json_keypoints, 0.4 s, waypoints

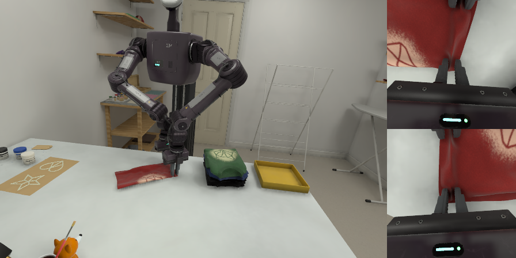R 299 148 15, 8 13 -99, 84 -54 0, 13. L 360 234 14, -5 -8 -100, -84 54 0, 13. Base. Camera 1079 661 548, -85 -40 -34, -45 89 7
{"right": {"points": [288.9, 131.5, 133.6, 285.3, 156.5, 15.2, 312.7, 138.9, 15.1]}, "left": {"points": [366.1, 243.2, 133.8, 346.3, 243.0, 14.4, 373.9, 225.2, 14.3]}, "base": [0.0, 0.0, 0.000]}

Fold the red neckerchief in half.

{"right": {"points": [292.8, 128.2, 131.9, 292.4, 150.9, 13.3, 314.7, 136.5, 13.5]}, "left": {"points": [370.5, 239.4, 132.1, 354.2, 238.0, 12.5, 375.4, 224.4, 12.5]}, "base": [0.1, 0.0, 0.000]}
